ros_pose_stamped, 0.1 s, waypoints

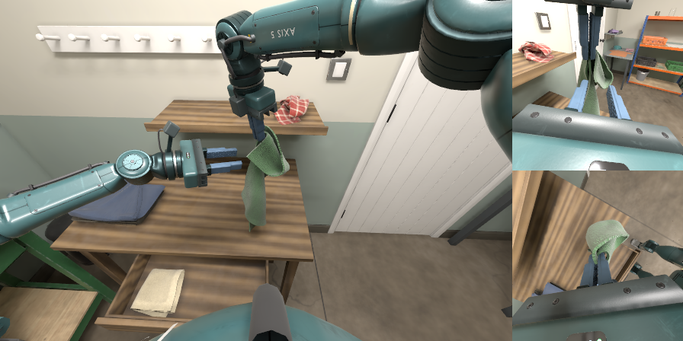R 537 20 1198, 14 -17 -98, -76 -65 1, 4. L 488 78 1156, 39 -91 -14, -91 -37 -18, 36. Base. Head 3 40. Camera 114 5 1436, 76 4 -64, 5 -100 0
right_pose: {position: {x: 0.5367, y: 0.0197, z: 1.1985}, orientation: {x: 0.903, y: -0.416, z: 0.098, w: 0.050}}
right_gripper: {position: 0.0038}
left_pose: {position: {x: 0.4883, y: 0.0781, z: 1.1564}, orientation: {x: 0.590, y: -0.471, z: 0.579, w: 0.308}}
left_gripper: {position: 0.0356}
base: {forward: 0.0000, left: 0.0000, turn_left: 0.000}
head: {pan: 0.052, tilt: 0.700}

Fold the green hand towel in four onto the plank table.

right_pose: {position: {x: 0.5364, y: 0.0200, z: 1.1994}, orientation: {x: 0.902, y: -0.418, z: 0.098, w: 0.050}}
right_gripper: {position: 0.0005}
left_pose: {position: {x: 0.4974, y: 0.0612, z: 1.1529}, orientation: {x: 0.606, y: -0.460, z: 0.575, w: 0.301}}
base: {forward: -0.0004, left: -0.0001, turn_left: 0.000}
